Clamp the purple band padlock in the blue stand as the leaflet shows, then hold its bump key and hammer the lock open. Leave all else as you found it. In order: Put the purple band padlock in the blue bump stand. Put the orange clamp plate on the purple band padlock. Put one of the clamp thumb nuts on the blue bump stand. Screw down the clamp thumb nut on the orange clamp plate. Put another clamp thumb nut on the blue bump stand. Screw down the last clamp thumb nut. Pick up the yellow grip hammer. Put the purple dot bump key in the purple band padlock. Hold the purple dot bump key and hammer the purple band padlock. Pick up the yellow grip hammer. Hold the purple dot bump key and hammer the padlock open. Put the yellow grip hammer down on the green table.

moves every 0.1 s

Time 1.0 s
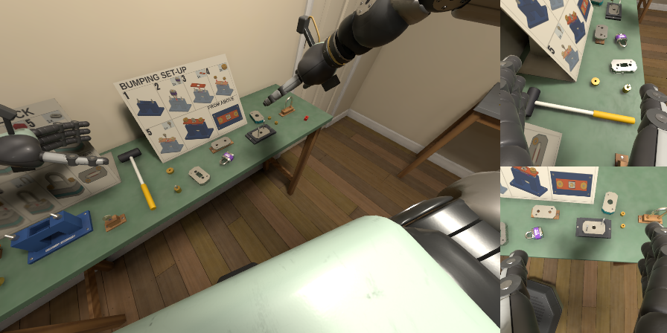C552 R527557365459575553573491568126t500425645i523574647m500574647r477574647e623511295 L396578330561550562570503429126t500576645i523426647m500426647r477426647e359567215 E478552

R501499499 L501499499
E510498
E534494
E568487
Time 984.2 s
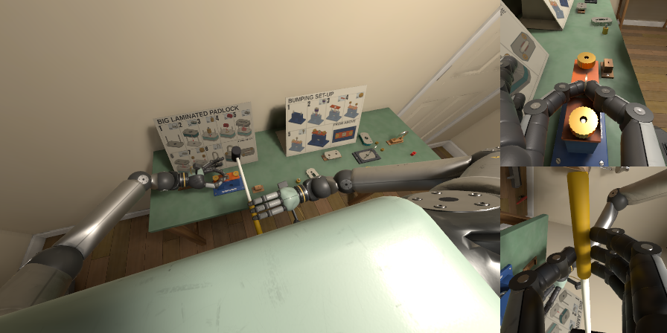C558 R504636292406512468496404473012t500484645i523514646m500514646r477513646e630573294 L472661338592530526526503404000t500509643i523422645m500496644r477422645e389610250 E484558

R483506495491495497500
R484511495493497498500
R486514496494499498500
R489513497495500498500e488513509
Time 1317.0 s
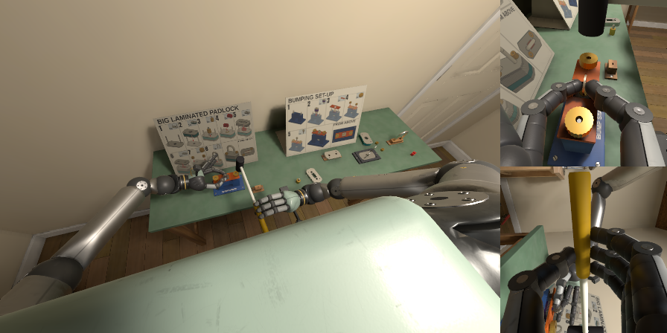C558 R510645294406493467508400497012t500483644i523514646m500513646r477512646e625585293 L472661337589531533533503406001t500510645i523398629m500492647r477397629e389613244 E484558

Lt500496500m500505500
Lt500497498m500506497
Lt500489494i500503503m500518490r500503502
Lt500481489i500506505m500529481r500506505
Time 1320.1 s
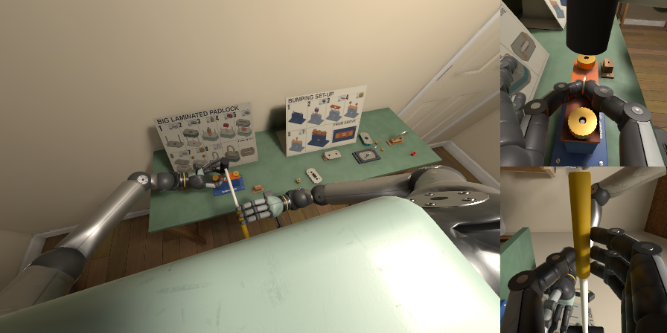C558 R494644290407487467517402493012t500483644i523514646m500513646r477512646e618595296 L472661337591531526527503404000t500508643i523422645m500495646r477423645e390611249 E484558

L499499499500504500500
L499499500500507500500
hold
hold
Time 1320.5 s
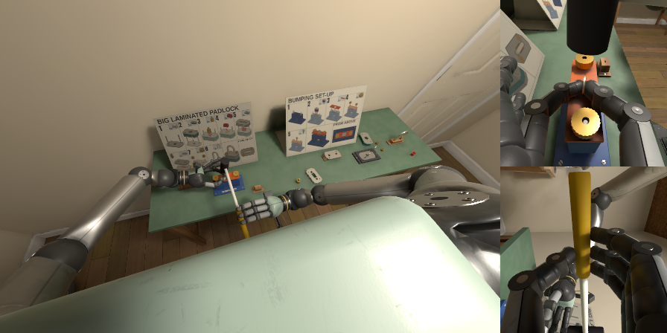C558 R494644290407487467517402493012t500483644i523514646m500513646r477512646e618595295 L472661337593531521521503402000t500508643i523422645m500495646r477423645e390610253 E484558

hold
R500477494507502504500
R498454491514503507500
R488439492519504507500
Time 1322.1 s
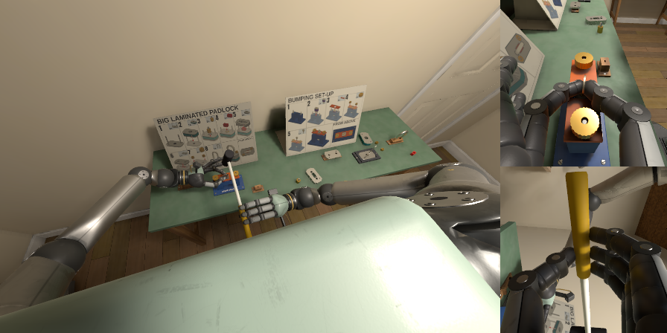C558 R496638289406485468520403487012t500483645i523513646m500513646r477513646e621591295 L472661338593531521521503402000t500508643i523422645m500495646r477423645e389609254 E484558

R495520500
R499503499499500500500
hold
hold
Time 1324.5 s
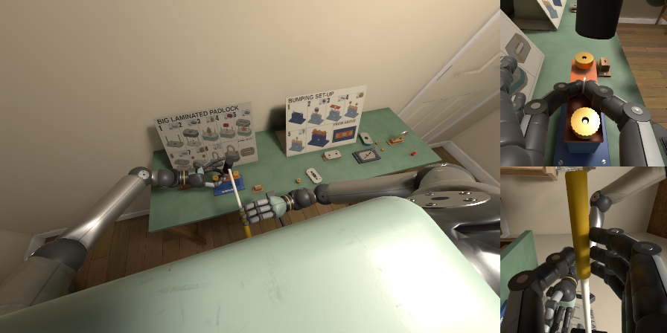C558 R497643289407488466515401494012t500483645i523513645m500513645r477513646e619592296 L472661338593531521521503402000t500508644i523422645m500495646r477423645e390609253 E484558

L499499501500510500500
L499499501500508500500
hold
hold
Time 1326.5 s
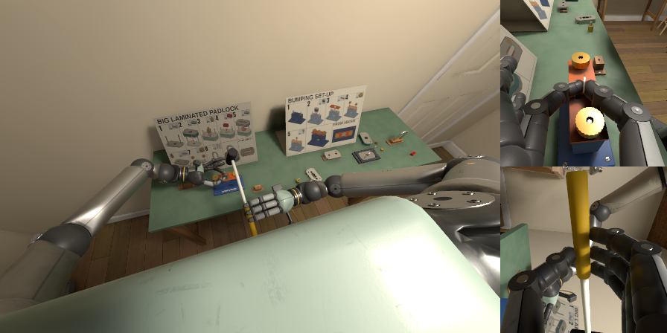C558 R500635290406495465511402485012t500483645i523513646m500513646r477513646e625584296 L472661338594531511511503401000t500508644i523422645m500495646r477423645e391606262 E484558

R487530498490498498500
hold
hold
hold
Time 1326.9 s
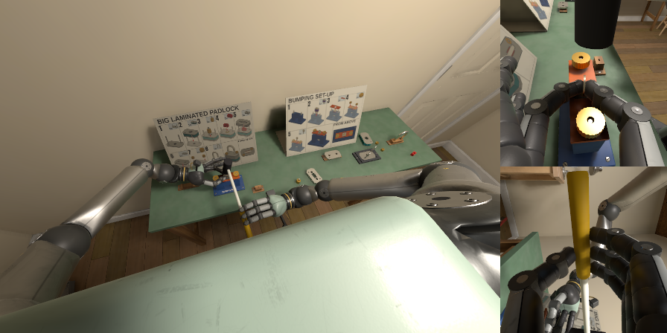C558 R497643289407493464509401495012t500483645i523514645m500513646r477512646e621590296 L472661338594531511511503401000t500508644i523422645m500495646r477423645e392606261 E484558

hold
hold
R499499500501500500500
R499499500
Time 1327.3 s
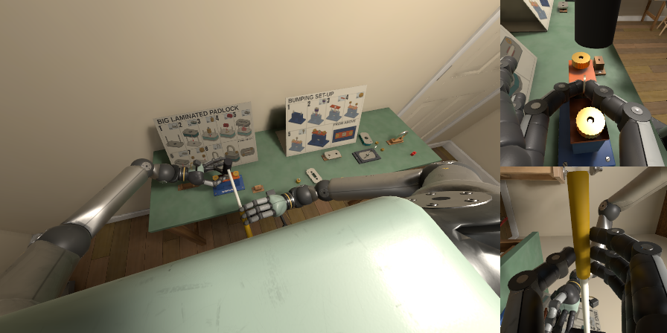C558 R497643289407494464509401494012t500483645i523514645m500513646r477512646e621590296 L472661338594531511511503401000t500508644i523422645m500495646r477423645e391606261 E484558

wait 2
Lt500487493m500521488
Lt500497499m500505498
Lt500501500m500499500
hold
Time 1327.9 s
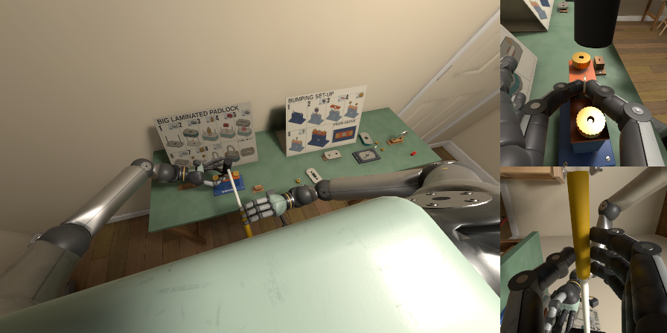C558 R497643289407494464509401494012t500483645i523514645m500513646r477512646e621590296 L472661338594531511511503401000t500510644i523422645m500494646r477423645e391606261 E484558

L500499499t500500499
Lt500500499m500500499
Lt500503499m500497499
Lt500505500i500490495m500493500r500490495
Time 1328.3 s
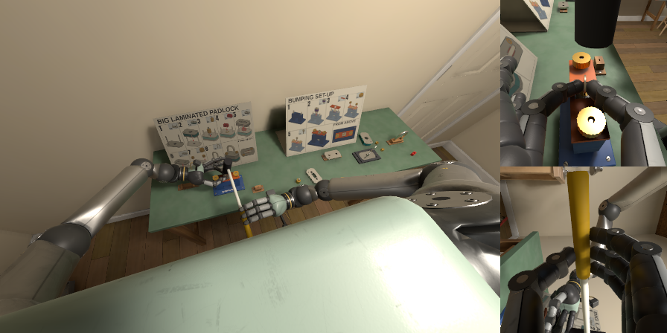C558 R497643289407494464509401494012t500483645i523514645m500513646r477512646e621590296 L472661338594531511511503401001t500512644i523422645m500492645r477423645e391606261 E484558

Lt500506500i500483491r500485491
Lt500504501i500484490m500496501r500481488
L500499498500498500500t500501501i500487491m500498501
L500499497500493500500i500491492r500490493
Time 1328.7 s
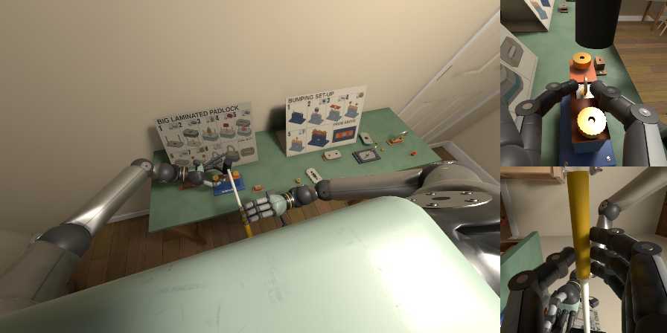C558 R497643289407494464509401494012t500483645i523514645m500513646r477512646e621590296 L472661338594531512512503401012t500516645i523405635m500486646r477404635e391606260 E484558

L500499496500487500500i500493494r500494495
L500499495500485500500
L500499495500486500500
Lr500497497
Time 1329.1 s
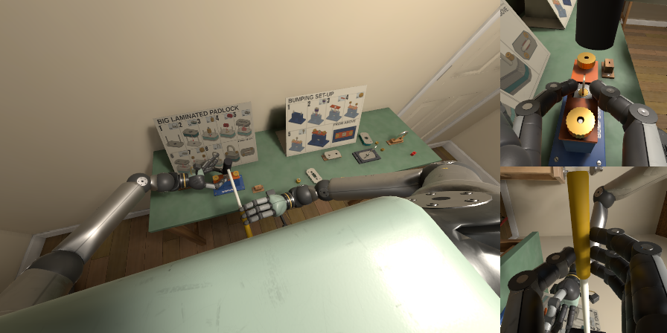C558 R497643289407494464509401494012t500483645i523514645m500513646r477512646e621590296 L472661337590532530531503405012t500516645i523398630m500486647r477401632e389612246 E484558

hold
L500500501501499500500
L500500499r500497497
hold
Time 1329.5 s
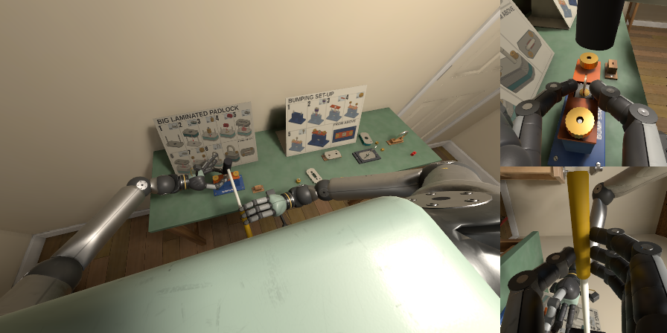C558 R497643289407494464509401494012t500483645i523514645m500513646r477512646e621590296 L472661337589531533533503406012t500516645i523398629m500486647r477401632e389613244 E484558

hold
L501498498499500503500r500497498
L502498499499500505500
Lr500496497
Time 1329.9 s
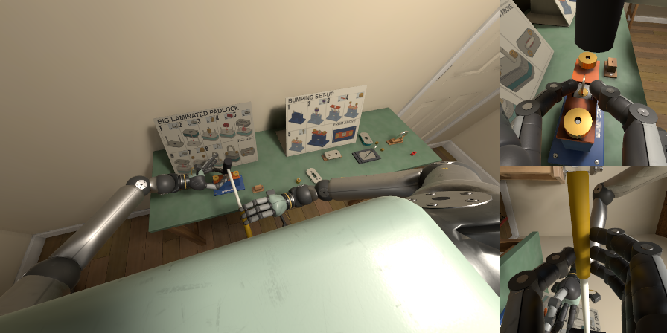C558 R497643289407494464509401494012t500483645i523514645m500513646r477512646e621590296 L472661337588535532533504406012t500516645i523398629m500486647r477400631e389612244 E484558

hold
hold
hold
L500500499499500500500
hold
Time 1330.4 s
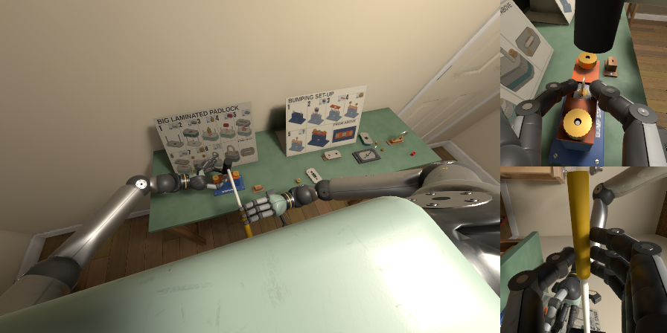C558 R497643289407494464509401494012t500483645i523514645m500513646r477512646e621590296 L473661337588536532533503406012t500516645i523398629m500486647r477399630e389612244 E484558

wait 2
Lt500496500m500503500
Lt500495500m500505500
Lt500495500m500505500
Lt500495500m500505500
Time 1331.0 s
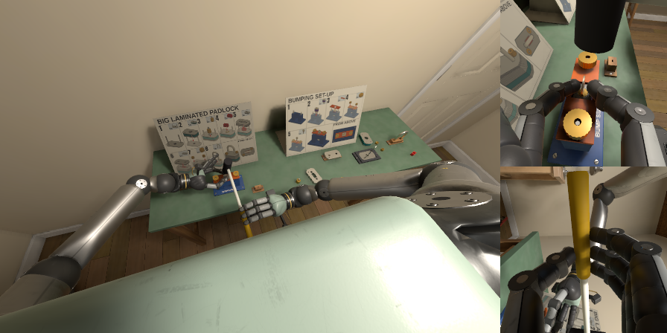C558 R497643289407494464509401494012t500483645i523514645m500513646r477512646e621590296 L473661337588536532533503406005t500512645i523398629m500490647r477399630e389612245 E484558

Lt500495500m500505500
Lt500495500m500505500
Lt500498499i500501501m500503498r500500499
Li500503503r500501501
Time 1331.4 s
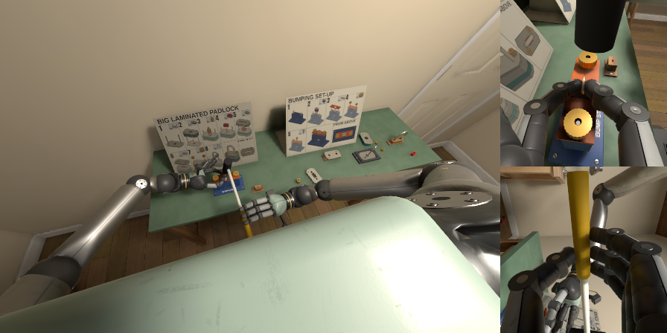C558 R497643289407494464509401494012t500483645i523514645m500513646r477512646e621590296 L473661337588536532533503406000t500509646i523398630m500492647r477399631e389612244 E484558

Lr500501501
Lt500499499i500505504
Lr500501500
hold
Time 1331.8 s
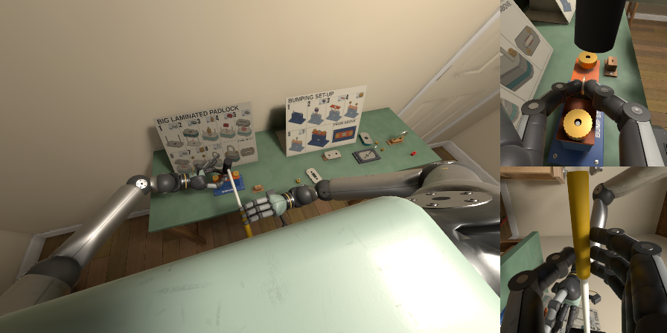C558 R497643289407494464509401494012t500483645i523514645m500513646r477512646e621590296 L473661337588536532533503406000t500509645i523403634m500492646r477401633e389612244 E484558

hold
Li500501501r500503502
hold
hold
L500499500500507500500
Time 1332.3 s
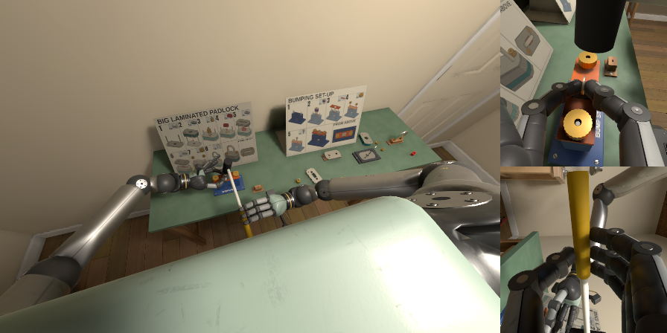C558 R497643289407494464509401494012t500483645i523514645m500513646r477512646e621590296 L473661337588536531532503405000t500509645i523405635m500492646r477405635e389612245 E484558

L499499501500513500500
L499499502500510500500
Rt500522489i500489496
Lm500502500
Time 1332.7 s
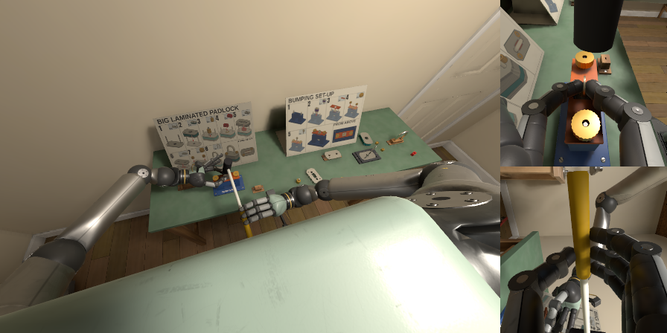C558 R497643289407494464509401494012t500483644i523514646m500513646r477512646e621590296 L473661337591536520521503402000t500510645i523405635m500493646r477405635e390609253 E484558

hold
L500499499500501500500t500498499
L500499500500506500500
L500499501500510500500
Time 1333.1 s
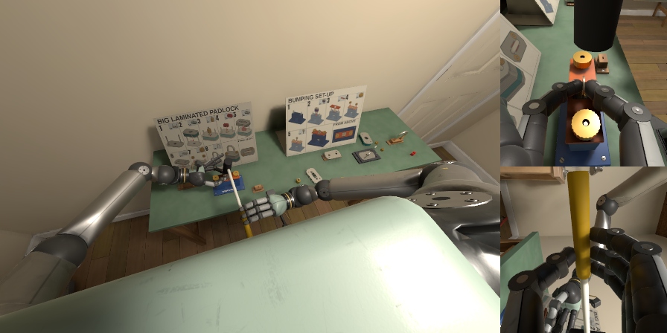C558 R497643289407494464509401494012t500484644i523514646m500513646r477512646e621590296 L472661338592536515515503401000t500510645i523405635m500492647r477405635e390608256 E484558

L500499501500508500500
hold
hold
hold
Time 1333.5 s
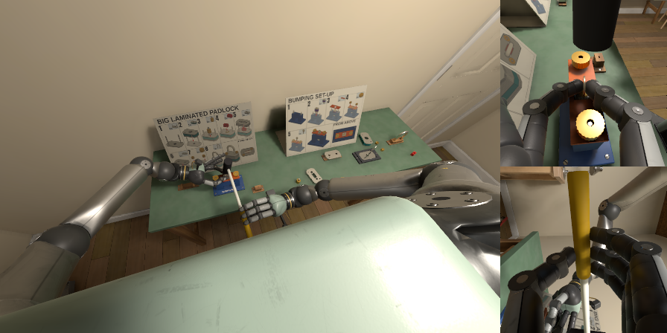C558 R497643289407494464509401494012t500484644i523514646m500513646r477512646e621590296 L472661338593536511510503401000t500510645i523405635m500493647r477405635e391606261 E484558

L500499499500502500500t500497499
L500499500500503500500
L500499500500502500500
Lt500498499
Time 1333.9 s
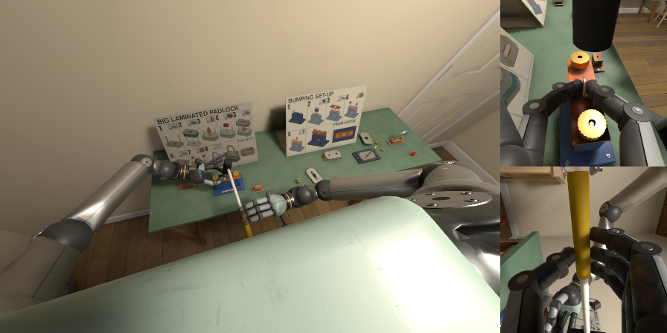C558 R497643289407494464509401494012t500484644i523514646m500513646r477512646e621590296 L472661338593536508507503400000t500510645i523405635m500493647r477405635e392605263 E484558

hold
hold
R497479497508502504500e505490502
R492457495516503508500
R478441493520504509500
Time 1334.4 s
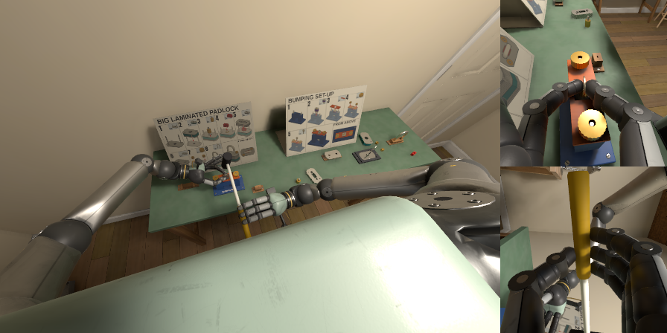C558 R495634288407492465514402483012t500484644i523514646m500513646r477512646e623586296 L472661338593536508507503400000t500510645i523405635m500493647r477405635e392605263 E484558

R469442492519504508500
R479477494508502503500
R498523498493499498500
R515560506481496494500
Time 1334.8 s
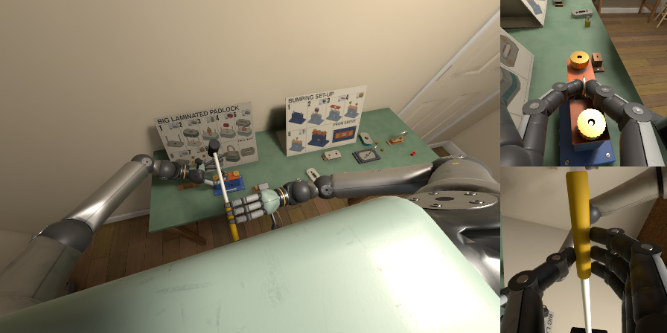C558 R488625287406492467518405473011t500484644i523514646m500513646r477513646e622587297 L473661338593536508507503400000t500510645i523405635m500493647r477405635e392605264 E484558

R525580512475494492500
R528591515472493490500
R523547509e487514503
R515472499508502502500t500521490i500491497r500487496e519475500
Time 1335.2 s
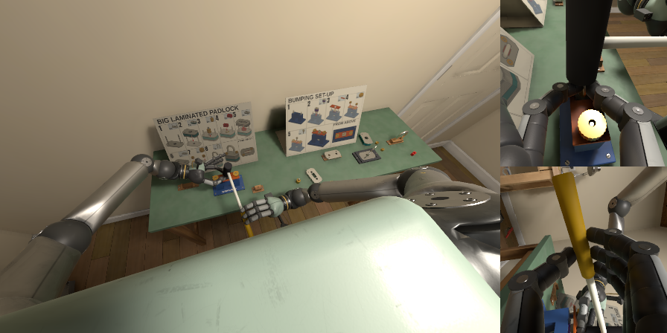C558 R498655292408490462508401507012t500484644i523511645m500514646r477517647e614598297 L472661338593536508507503400000t500510645i523405635m500493647r477405635e392605263 E484558

R511423492524506507500i500494498r500483494
R504436491520505506500i500489496r500489496
R491498493501500500500i500487495r500491497
R484534498490497497500
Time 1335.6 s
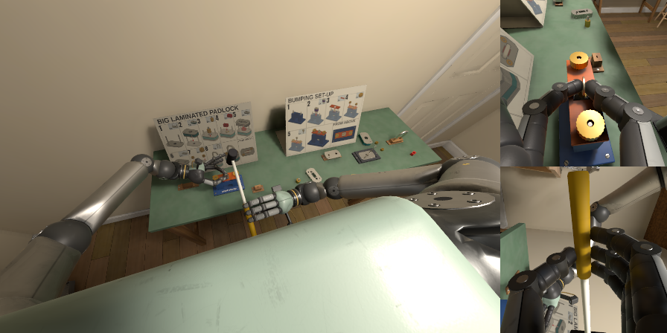C558 R499637290407493465513402486012t500484644i523514646m500514646r477513647e624585296 L472661338593536508508503400000t500509644i523405635m500492647r477405635e392605264 E484558

R489525500492498498500 Lm500503499
R497506499
R500500497500500500500 Lm500502499
hold
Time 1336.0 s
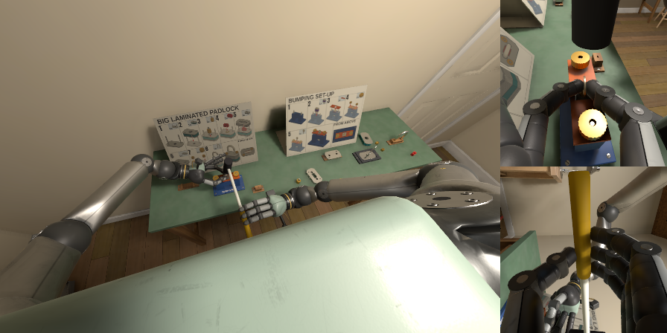C558 R497643289407491464512401494012t500484644i523515646m500514646r477513647e620591296 L473661338593536508507503400000t500510645i523405635m500493646r477405635e392605263 E484558

hold
R498479499507501506500
R494458497514502511500
R481445494518503510500
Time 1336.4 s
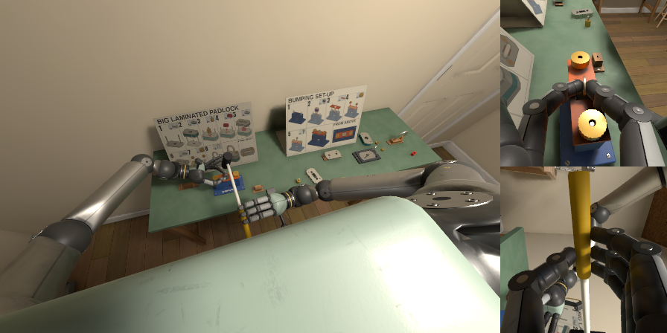C558 R496635289407487465519403484012t500484644i523515646m500514646r477513647e622588296 L472661338593536508507503400000t500510645i523405635m500493646r477405635e392605263 E484558

R470446492518503508500e499492509
R480482493506501503500
R497523498493499498500
R515560506482496494500r500488495
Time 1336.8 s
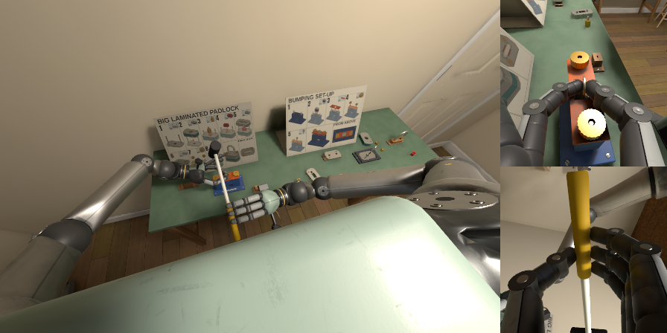C558 R489627287407487465523406476012t500484644i523514646m500514646r477513647e620589298 L473661338593536508507503400000t500510645i523405635m500493646r477405635e392605264 E484558

R524577512476494492500
R526584514474494491500
R523557510482496493500
R517490501503501500500
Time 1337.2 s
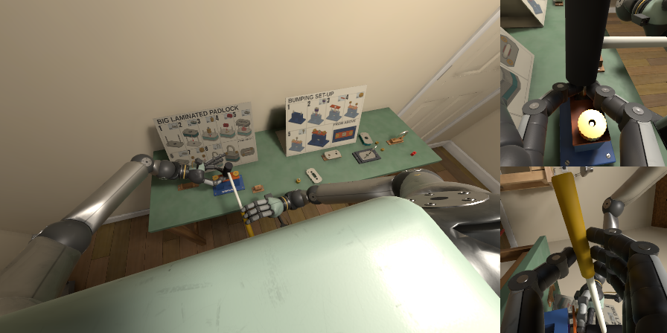C558 R499658292409484463513401509012t500484644i523510645m500514646r477518648e612601296 L472661338593536508507503400000t500510645i523405635m500493646r477405635e392605263 E484558

R512432494521505506500t500520491i500495498r500481492e538452498
R507425491523505507500i500491497r500486494e536450497
R495477492507501502500i500487494r500491496e506490501
R484524495492498498500e482525505
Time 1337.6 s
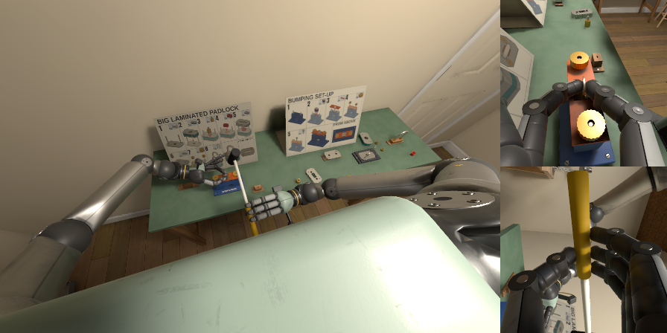C558 R501637290408487464519403486012t500484644i523514646m500514646r477513647e623587296 L472661338593536508507503400000t500510644i523405635m500492646r477405635e392605264 E484558

R486528498491498498500i500489495r500488495
R494509499
hold
hold
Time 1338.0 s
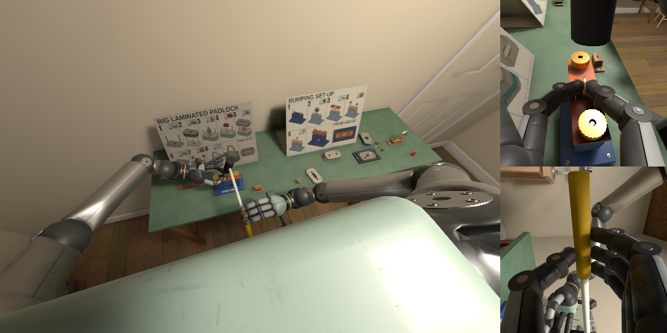C558 R498644289408486463518402495012t500484644i523514646m500514646r477513646e619593297 L473661338593536508507503400000t500510645i523405635m500493646r477405635e392605263 E484558

hold
L500500499500501500500
L500500500500503500500
L500499500500505500500
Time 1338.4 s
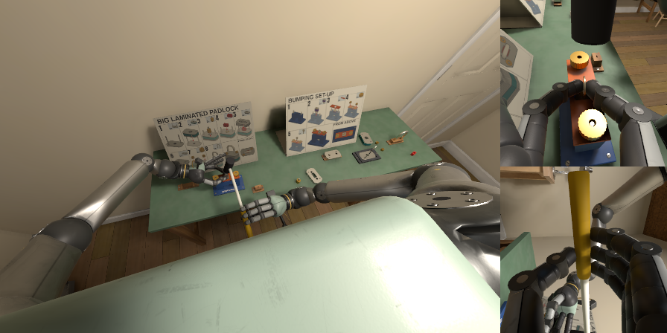C558 R498644289408486464517402495012t500484644i523514646m500514646r477513646e619593297 L473661338593536506505503400000t500510645i523405635m500493646r477405635e393604265 E484558

L500499499500504500500
hold
hold
R496476497508501500500
